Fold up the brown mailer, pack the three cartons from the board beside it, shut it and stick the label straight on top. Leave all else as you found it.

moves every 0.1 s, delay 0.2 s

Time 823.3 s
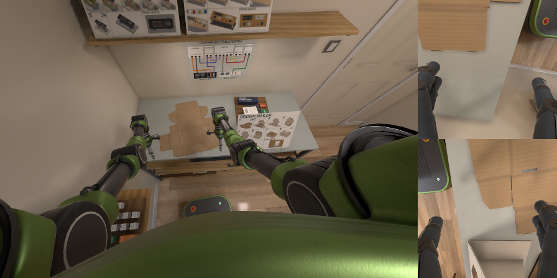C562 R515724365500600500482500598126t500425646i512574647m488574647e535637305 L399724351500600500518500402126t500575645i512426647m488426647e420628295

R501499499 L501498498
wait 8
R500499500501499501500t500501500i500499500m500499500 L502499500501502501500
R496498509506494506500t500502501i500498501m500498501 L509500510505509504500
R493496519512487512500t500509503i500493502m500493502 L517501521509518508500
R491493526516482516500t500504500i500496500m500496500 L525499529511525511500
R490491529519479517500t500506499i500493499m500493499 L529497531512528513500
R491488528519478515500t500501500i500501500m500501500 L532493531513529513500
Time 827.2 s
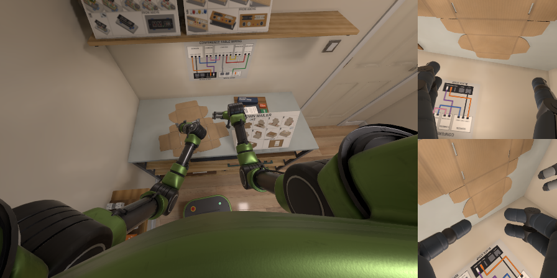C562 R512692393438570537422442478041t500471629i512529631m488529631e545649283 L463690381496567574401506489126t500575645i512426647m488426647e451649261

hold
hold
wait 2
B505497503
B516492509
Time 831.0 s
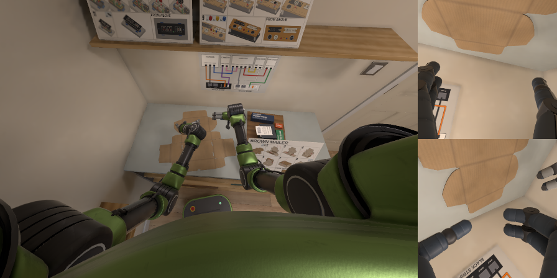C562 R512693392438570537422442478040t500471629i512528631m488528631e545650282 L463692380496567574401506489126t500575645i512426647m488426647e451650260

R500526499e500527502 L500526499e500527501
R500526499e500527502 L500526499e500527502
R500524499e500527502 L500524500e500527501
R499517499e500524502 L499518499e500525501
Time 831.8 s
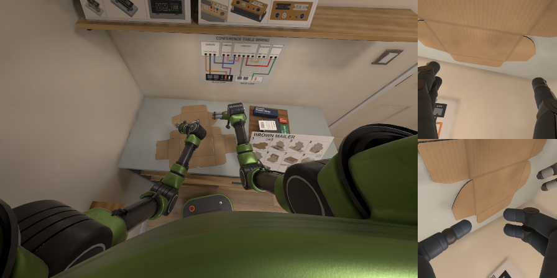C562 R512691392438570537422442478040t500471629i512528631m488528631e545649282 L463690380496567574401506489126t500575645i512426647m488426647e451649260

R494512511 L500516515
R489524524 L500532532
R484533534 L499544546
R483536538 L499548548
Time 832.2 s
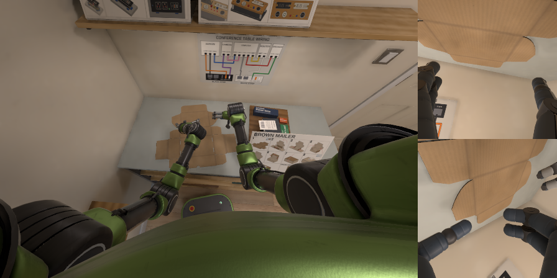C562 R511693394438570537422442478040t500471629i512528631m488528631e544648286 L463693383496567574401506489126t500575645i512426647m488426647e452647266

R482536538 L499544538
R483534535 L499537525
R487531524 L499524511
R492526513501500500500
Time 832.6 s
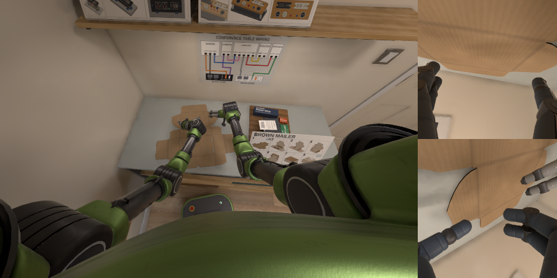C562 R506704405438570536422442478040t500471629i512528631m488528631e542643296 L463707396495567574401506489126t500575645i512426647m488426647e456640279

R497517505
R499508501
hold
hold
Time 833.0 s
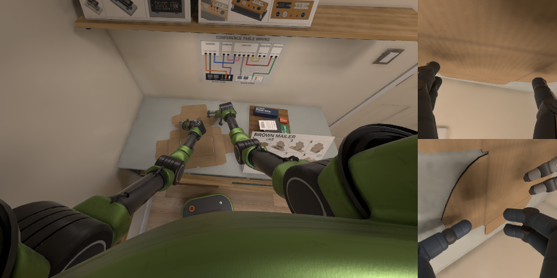C562 R503713412438569536422442478040t500471629i512528631m488528631e539636306 L463713399496567574401506489126t500575645i512426647m488426647e458636286

hold
hold
hold
L501504499501499500500
L501510499501498500500
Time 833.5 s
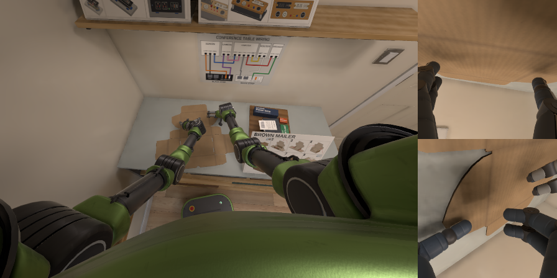C562 R503714412438569537422442478040t500471629i512528631m488528631e539636307 L463713399496567574401506489126t500575645i512426647m488426647e458635286

L502514499500497500500
L500514498
L492509498
L481508496
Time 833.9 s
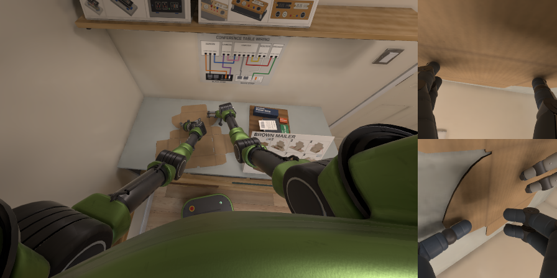C562 R503714412438569537422442478040t500471629i512528631m488528631e539636307 L463716400494567574401506487126t500576645i512426647m488426647e460632290

L472508497t500498501
L468508498i500503501
L475507497i500505502
L483507496i500506503
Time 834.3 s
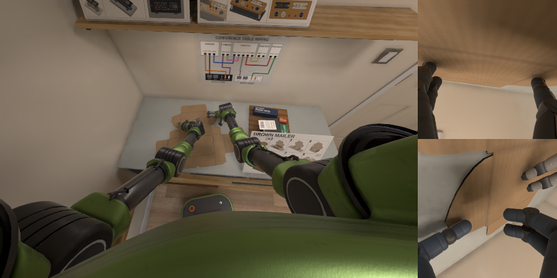C562 R502714412438569537422442478040t500471629i512528631m488528631e538636308 L457716401492566574401504486126t500574646i512422645m488426647e457631293

Lt500502499i500508503
Lt500503499i500508503
Lt500503499i500509503
Li500509504
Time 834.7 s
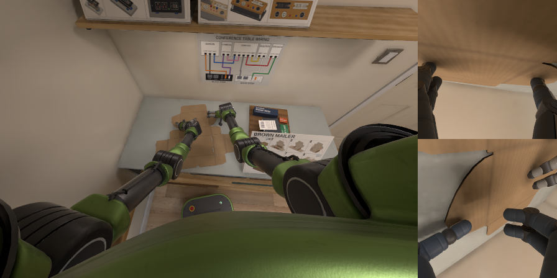C562 R503714412438569537422442478040t500471629i512528631m488528631e538636308 L454716401493566574401504486126t500574646i512422645m488426647e456633291

R504499489500501498500 L494505495i500510504
R512499470500502496500 L493501494499501498500t500503499
R520500451499503494500 L492496493499502498500i500510504
R525499440499503493500 L492491493500503499500t500502499i500510504
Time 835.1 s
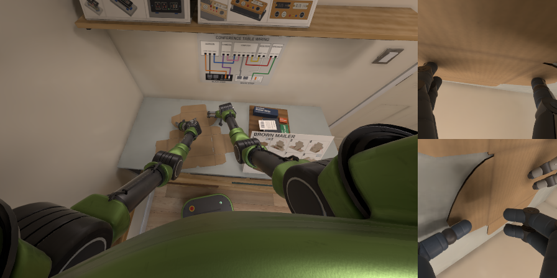C562 R503714411439570537421442478040t500471629i512528631m488528631e538636307 L454716401493567574401505486126t500575646i512424646m488426647e455633291

R527498437500503493500 L493489494t500501499
R527499438500504493500 L497491496501502500500t500499500i500501500
R522504447500503495500 L499495497i500495498
R514510463 Li500493497
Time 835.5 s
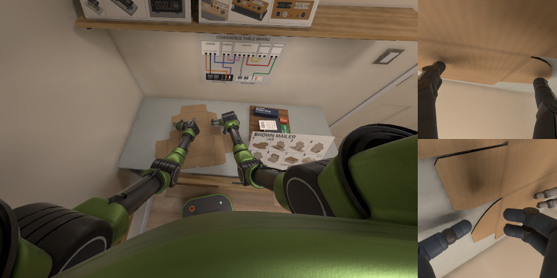C562 R512714392446575538416449481040t500471629i512528631m488528631e543647286 L452714399496567574401506489126t500577645i512433649m488426647e453638284

R502512478 Lt500499500
R490509489500500499500
R482504494
R477502495t500499501
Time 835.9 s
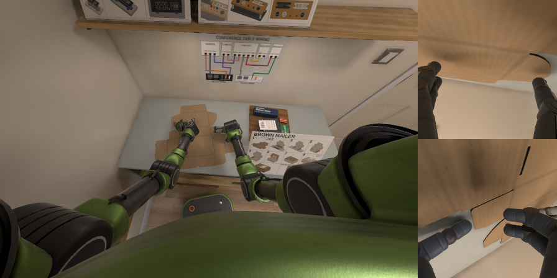C562 R516717381449576540414452483040t500471629i512528631m488528631e545651272 L452713399496567574401506490126t500575645i512427647m488426647e452639283

R475502496
R474502496t500498502
R479498500
R488491506499500501500t500497502
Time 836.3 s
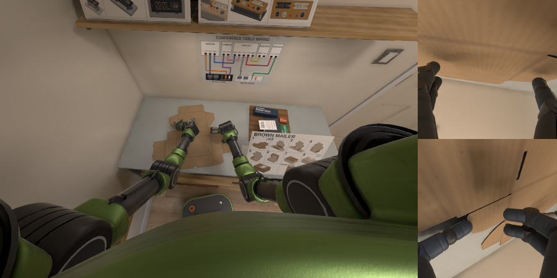C562 R508717380450577540414453483039t500472628i512528631m488528631e544651272 L452713399496567574401506490126t500575645i512426647m488426647e453639283

R494488519500499503500t500497502
R496489535500498505500
R495494547500497506500t500501500
R493497554500497506500t500501499
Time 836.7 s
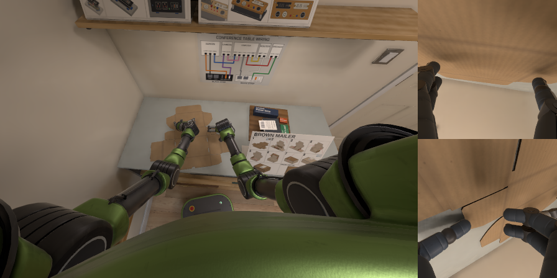C562 R505715383449576539414451483041t500470630i512528631m488528631e543651275 L452713399496567574401506490126t500575645i512426647m488426647e453639283

R492499555501497507500
R493499556501497507500
R494498545
R497497528500499503500
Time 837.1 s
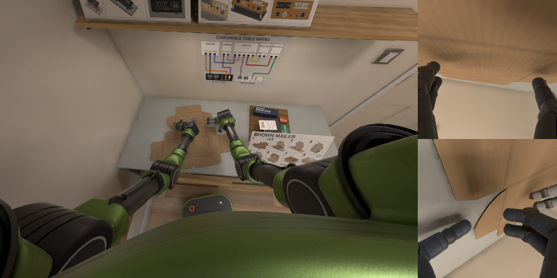C562 R503714400441572537419445480040t500471630i512528631m488528631e540645291 L452713399496567574401506490126t500575645i512426647m488426647e453639282

hold
hold
hold
hold
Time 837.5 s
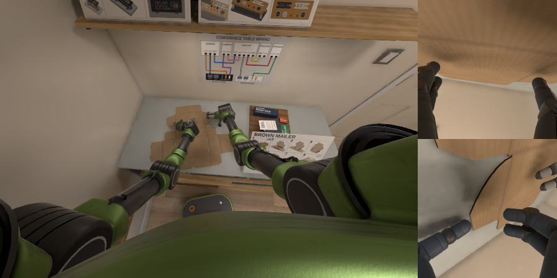C562 R502714410438570536422442479040t500471630i512528631m488528631e539637305 L452713398496567574401506490126t500575645i512426647m488426647e453639282

hold
hold
R499500500 L499499500
hold
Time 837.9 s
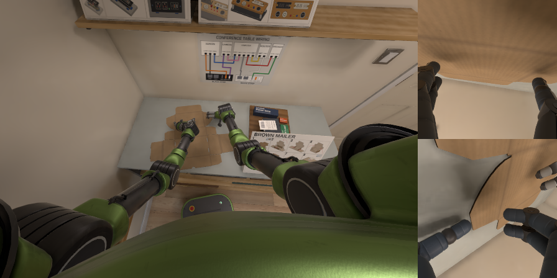C562 R502714410438570537422442479040t500471630i512528631m488528631e539637305 L452713398496567574401506490126t500575645i512426647m488426647e453639282

hold
hold
L500503499
L500507498500499500500
L500510497
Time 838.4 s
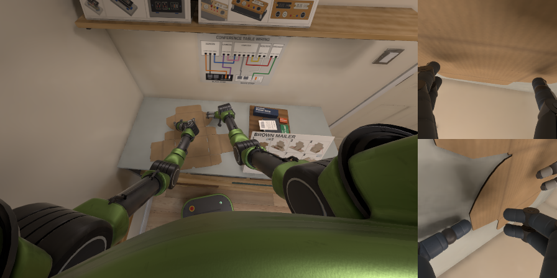C562 R501714410438570537422442479040t500471630i512528631m488528631e538637305 L452713399496567574401506490126t500575645i512426647m488426647e453639282

R500500499 L500511497500498500500
R498505500501498500500 L500512497
R496509501501497500500 L499513496499498500500
R492509501 L500513496t500499501
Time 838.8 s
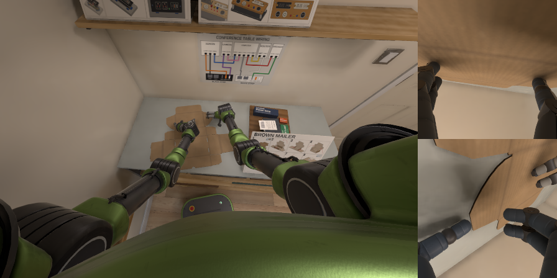C562 R501714410438570537422442479040t500471630i512528631m488528631e538637305 L452716399495567574401506489126t500576645i512426646m488426647e453638285

R489506500 L501513496
R486504499 L501513496498499499500
R486504498 Lt500498501i500501501
R487504498 Lt500496502i500501501
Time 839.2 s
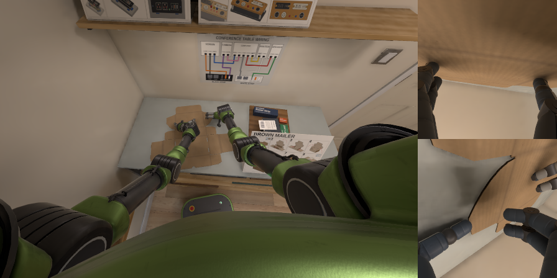C562 R499716412437569536422442476039t500472629i512528631m488528631e537635310 L452716401495566575401506488126t500577645i512425646m488426647e454636289

hold
Rt500503502 Lt500494503
L499513495t500493503
Rt500504502 Lt500492503
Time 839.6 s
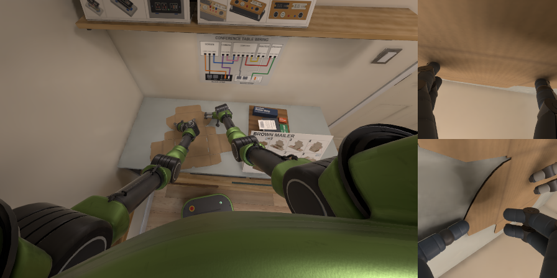C562 R497716412439570536421443476043t500468628i512528631m488528631e535635310 L452716401495566575401506488126t500579644i512426647m488426647e453636289

Rt500505502
R491501499t500506502 Lt500491504
R491494499
R489488499t500507501 Lt500491504i500502501
R487483499t500509500 Lt500490504
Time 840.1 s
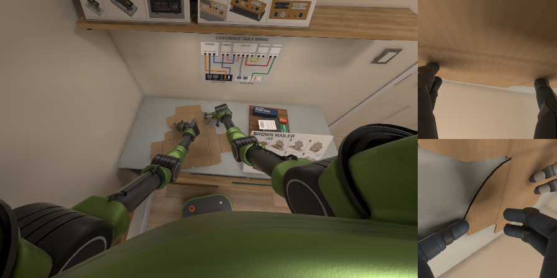C562 R497716412439571536421444476044t500467630i512528631m488528631e535635310 L452716401495566575401506488126t500578644i512425646m488426647e453636289

R484479499t500512498
R480479498t500514497 Lt500489504i500503501
R479484498t500516496
Rt500517495 Lt500488504
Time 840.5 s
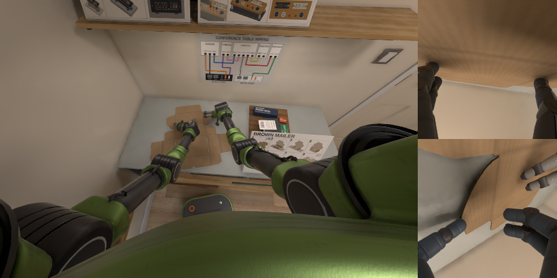C562 R497711411439571536421443477048t500464633i512528631m488528631e536637307 L452716401494566575401506487126t500578645i512425646m488426647e453636289

R494501499t500517495
R512510501t500514497 Lt500487505
R522519501 Lt500487505i500504502
R522523503t500500501 Lt500487505
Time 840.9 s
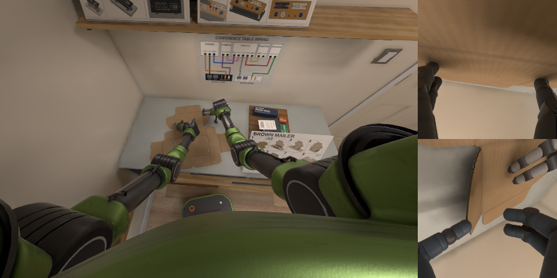C562 R494705412439570537421444476037t500474628i512528631m488528631e535637306 L452716401494566575401506487126t500578644i512425646m488426647e453635290

R515520502t500492502
Rt500490502 Lt500488505i500507503
Rt500492502
R501502500 Li500508503
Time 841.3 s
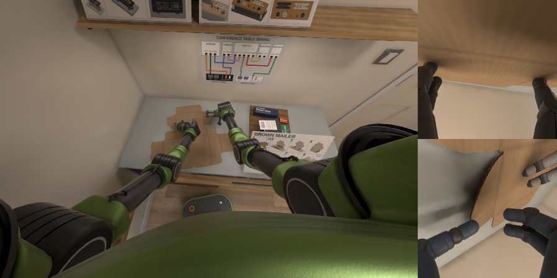C562 R501713412437569535422442476034t500477628i512528631m488528631e538636308 L452716400493566575401505486126t500576645i512423646m488426647e455635289

Lt500487504
Lt500486504i500508503
hold
Li500509503
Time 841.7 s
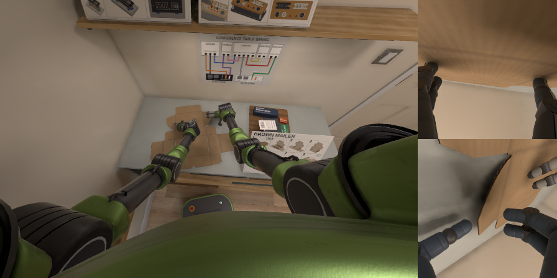C562 R502714412437569536422442476040t500471630i512528631m488528631e539636308 L452716400493566575401505486126t500576645i512424646m488426647e455635289

R500501501
Lt500485505i500510503
R500501502 Lt500485506
R500501501 Li500511504
Lt500484506
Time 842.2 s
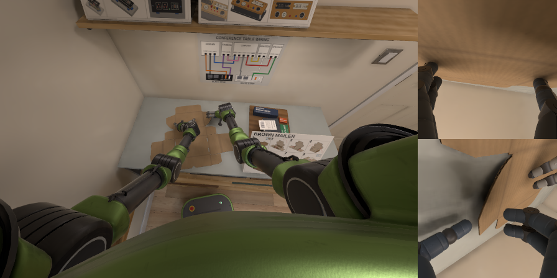C562 R502714412437569536422442476040t500471630i512528631m488528631e539636308 L452716400493566575401505487126t500577644i512424645m488426647e454635289

Li500511504
Lt500483506
L501511494i500512505
L502501490
L503490483t500483506i500513505
L503488472t500486504
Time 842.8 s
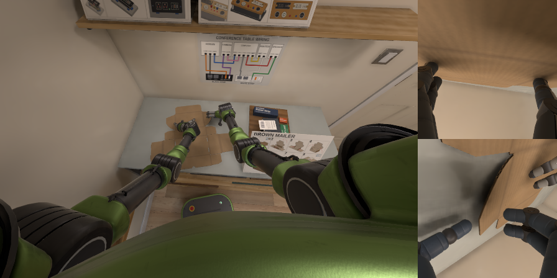C562 R502714412437569536422442476040t500471630i512528631m488528631e539636309 L452716400493566575401505486126t500576645i512424646m488426647e455635289

L504490465t500493502i500507502
L505493460t500508497i500495498
L506497458t500513496i500491497
L506499458t500513496i500491497
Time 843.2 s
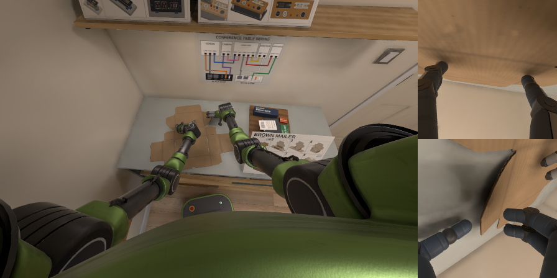C562 R502714411437569535422442476040t500471630i512528631m488528631e539636306 L454714392494567574401506487112t500560651i512436650m488426647e452643275

L505500459t500508497
L505500459
L506500459
L506500459i500499499
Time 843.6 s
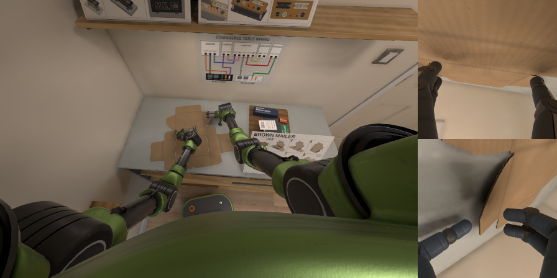C562 R502714411437569535422442476040t500471630i512528631m488528631e539636307 L456713379494567574401506487126t500574646i512427647m488426647e450649262

R500500499 L506499459
R498503499 L506500459
R496506499 L505501460
R494508499500499500500 L505507466
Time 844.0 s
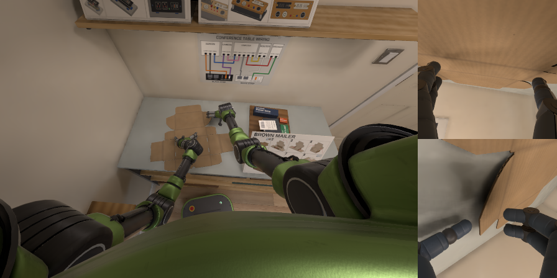C562 R502714411437569535422442476040t500471630i512528631m488528631e539636307 L458713365494567574401506487126t500575645i512427647m488426647e446652249

R494508499 L503513474
R495506499 L502517484
R496505498 L501518492
R489504496t500497501 L500514497
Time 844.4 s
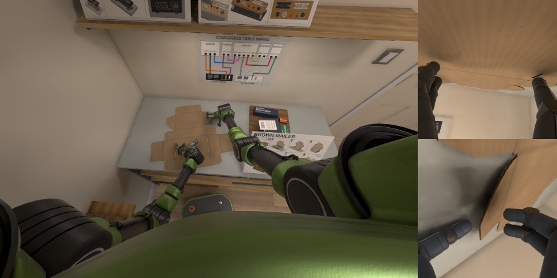C562 R500716412437569535422442476039t500472629i512528631m488528631e538635309 L459715354494567574401506487126t500575645i512426646m488426647e443653240

R480504495
R473504495 L499514497t500498501
R470504495t500496502 Lt500497501
R470503495
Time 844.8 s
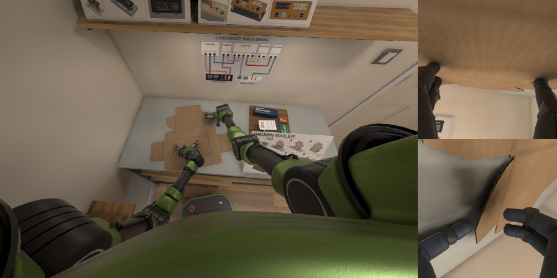C562 R497717412437569535422442475038t500473628i512528631m488528631e536634311 L459716354494566575401506487126t500577645i512426646m488426647e443653241

R472502496t500496503
R472501496t500495503 Lt500496502
R474498496
R482485493502496503500 Lt500495502
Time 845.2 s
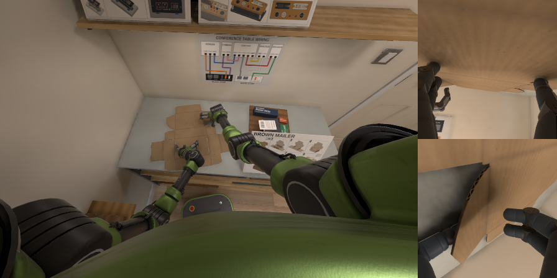C562 R487716411438570535422443475039t500472629i512528631m488528631e531632313 L460716354494566575401506487126t500577644i512426646m488426647e443653241

R491470489505491505500 Lt500495502
R498458484508487507500 Lt500494503i500499501
R501452478510484508500t500505499
R503453473511483508500t500507499
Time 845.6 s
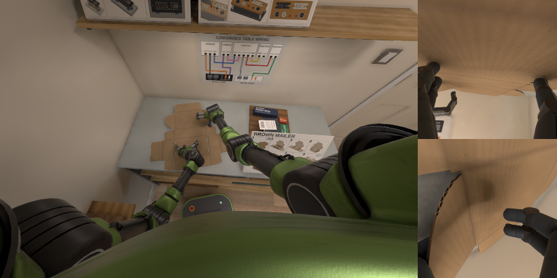C562 R483713409435568534424442472047t500464632i512528631m488528631e531635308 L460716354494566575401506487126t500577644i512426646m488426647e443653241

R504455468511482508500t500509498 L499514497498499500500t500493503
R505460463511482508500t500510497
R506464459511482508500t500510497 Li500499499
R506470456511482506500t500509497 Li500499499
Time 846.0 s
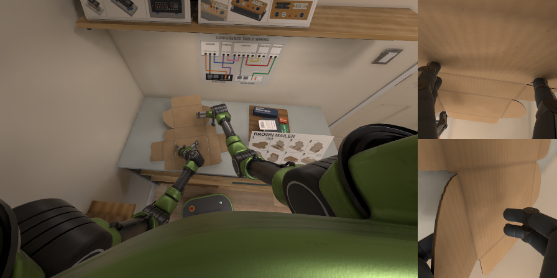C562 R484698401424559529435440453047t500464632i512528631m488528631e538644294 L459716354494566575401506487126t500576645i512426647m488426647e443653241

R507475453511481504500t500508497 Lt500493502
R507480450511481502500
R508486448511482501500
R509492447510484500500 Lt500493503
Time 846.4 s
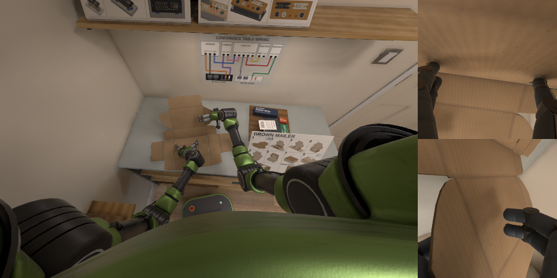C562 R486687387416550520451444434039t500472629i512528631m488528631e543649281 L459716354494565575401506487126t500576645i512425647m488426647e443653241

R509498447510485500500t500502500 Lt500493503
R509504448510487500500 Li500501500
R509510449510488501500t500501500
R509516450510490502500
